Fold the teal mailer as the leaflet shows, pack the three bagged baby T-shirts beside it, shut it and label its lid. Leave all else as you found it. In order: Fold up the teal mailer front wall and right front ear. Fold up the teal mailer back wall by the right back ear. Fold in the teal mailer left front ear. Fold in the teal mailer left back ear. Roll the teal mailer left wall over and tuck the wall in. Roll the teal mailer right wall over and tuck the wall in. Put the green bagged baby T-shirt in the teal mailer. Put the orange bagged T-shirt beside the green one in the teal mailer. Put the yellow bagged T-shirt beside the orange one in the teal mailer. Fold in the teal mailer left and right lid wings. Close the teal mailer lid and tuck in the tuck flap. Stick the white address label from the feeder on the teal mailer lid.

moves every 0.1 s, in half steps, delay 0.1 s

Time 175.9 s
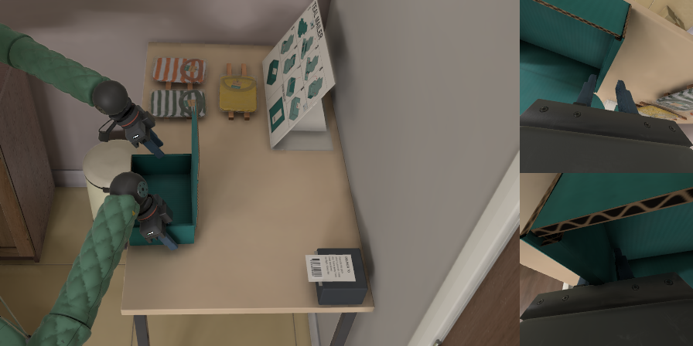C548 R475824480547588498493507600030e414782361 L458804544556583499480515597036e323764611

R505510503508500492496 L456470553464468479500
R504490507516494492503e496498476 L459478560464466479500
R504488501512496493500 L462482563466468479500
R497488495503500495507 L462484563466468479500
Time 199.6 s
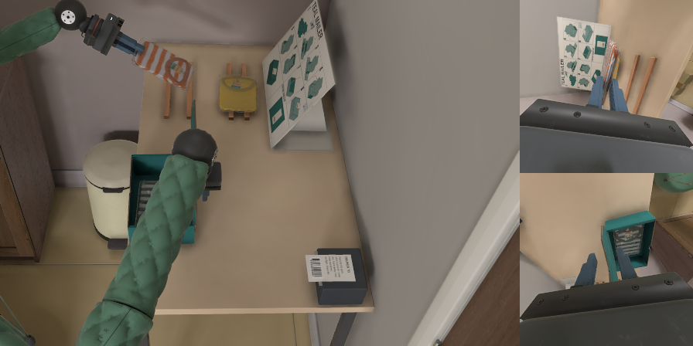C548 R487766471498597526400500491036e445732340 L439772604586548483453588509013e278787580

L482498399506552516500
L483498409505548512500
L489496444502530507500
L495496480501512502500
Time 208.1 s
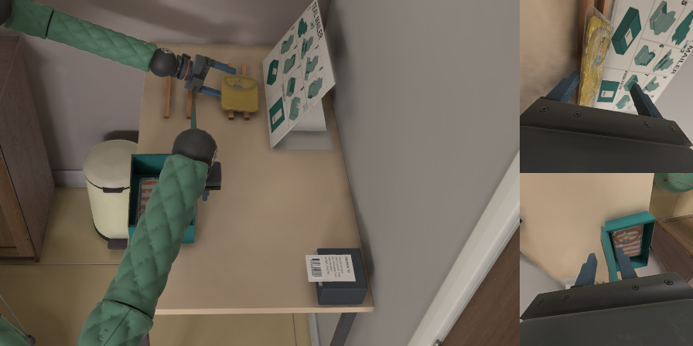C548 R488766471498597526400500491036e445732340 L505812627594533504533405501071e333750620

L495492497500500500460
L497494497500500498460
L496494499500500498477
L497494497
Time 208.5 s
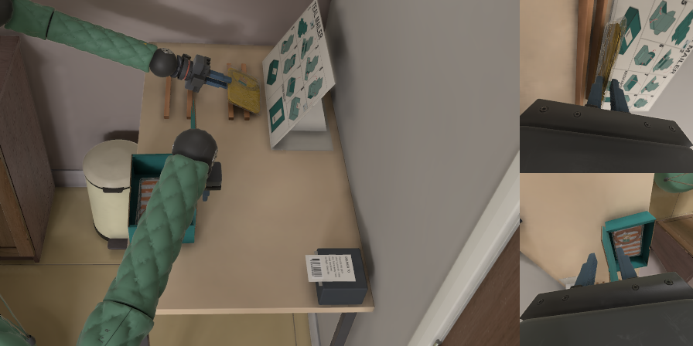C548 R488766471498597526400500491036e445732339 L505811627595532504532405501014e333750620

L486462490
L470422480
L457400475500498502500
L450404467499500504500
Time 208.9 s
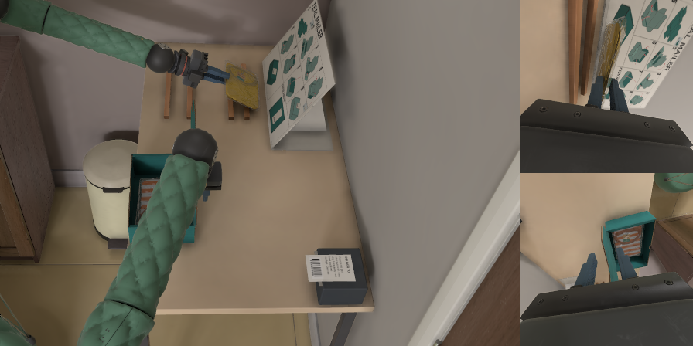C548 R488766471498597526400500491036e445732339 L500801625594533504533405501014e326739627

L440420458499500504500
L426444449501500506500
L416466440501500506500
L411480437498500508500
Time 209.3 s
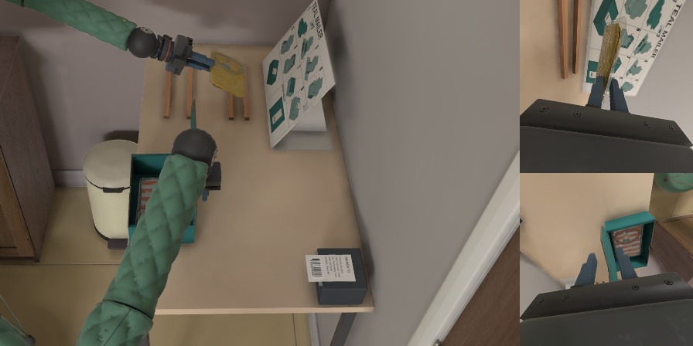C548 R487766471498597526400500491036e445732339 L487786615593536505536407502014e315723634

L411490435498500508500
L409490434501500506500
L408492432501498506500
L409490434498498508500
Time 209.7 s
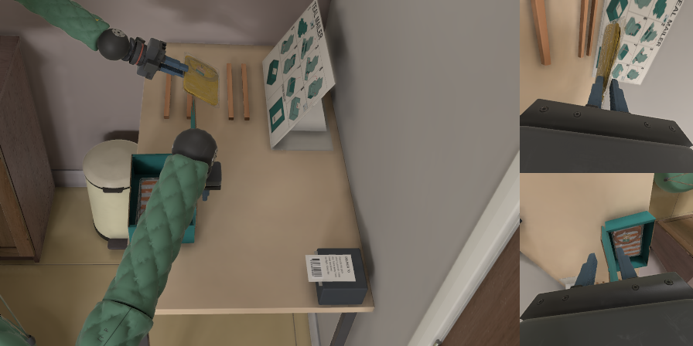C548 R488766471498597526400500491036e445732339 L470784603591541505541409502014e307715637

L409490434498500508500
L411490437500500508500
L439494456
L477496484
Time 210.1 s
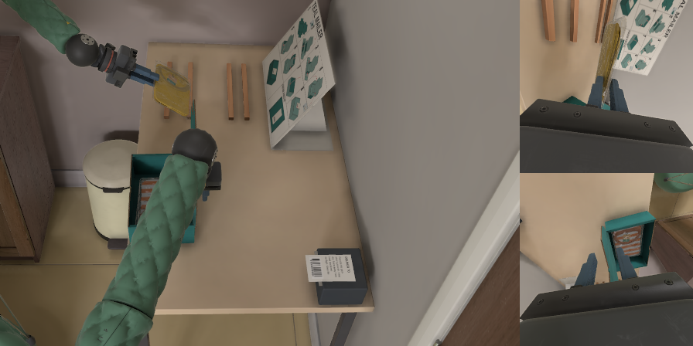C548 R487766471498597526400500491036e445732340 L448783588588547506547412503014e300700640

hold
hold
hold
hold
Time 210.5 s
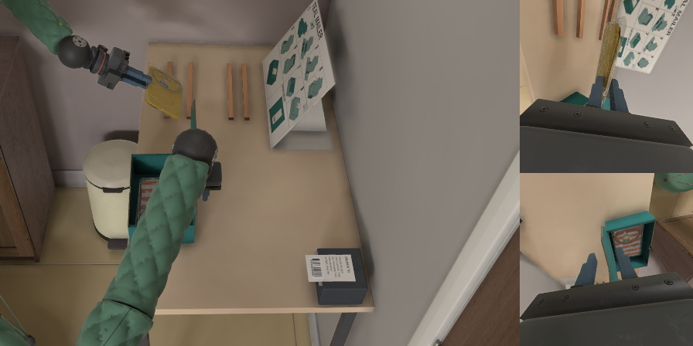C548 R488766471498597526400500491036e445732340 L448783587588547506547412503014e300700640

L495494497
hold
L494496499
L496496499
